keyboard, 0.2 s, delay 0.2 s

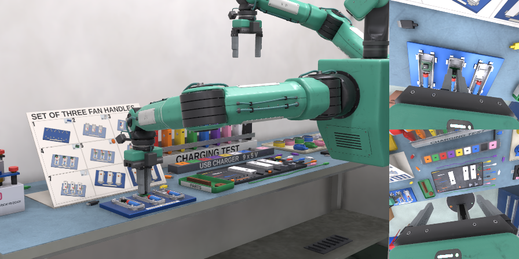R 188 20 1947, 0 100 0, 73 0 68, 110. L -148 411 1545, 1 100 -1, 73 0 68, 11. Base. Camera 1255, 0 15 99, 100 0 0

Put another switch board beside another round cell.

L> f4 s1 x3
